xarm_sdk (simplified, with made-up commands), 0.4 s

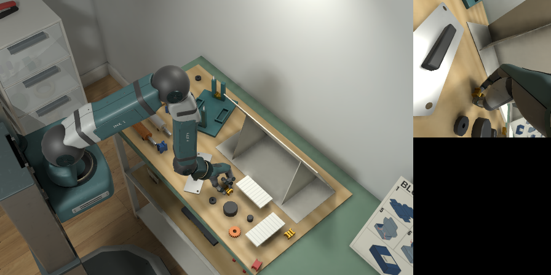R 496 -151 24, 9 -43 -90, 98 21 0, 6, tips 15 31 124, 16 62 126, 6 44 69. Base. Camera -34 -896 1467, 32 53 -78, 84 -55 -2
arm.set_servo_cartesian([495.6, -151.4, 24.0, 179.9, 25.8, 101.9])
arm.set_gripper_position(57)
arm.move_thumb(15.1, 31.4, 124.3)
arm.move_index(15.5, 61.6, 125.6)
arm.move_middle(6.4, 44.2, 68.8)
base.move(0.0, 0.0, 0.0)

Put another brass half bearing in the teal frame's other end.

arm.set_servo_cartesian([496.3, -142.8, 35.8, 180.0, 25.7, 103.0])
arm.set_gripper_position(0)
arm.move_thumb(16.6, 45.2, 120.4)
arm.move_index(18.1, 47.1, 121.1)
arm.move_middle(6.4, 44.2, 65.4)
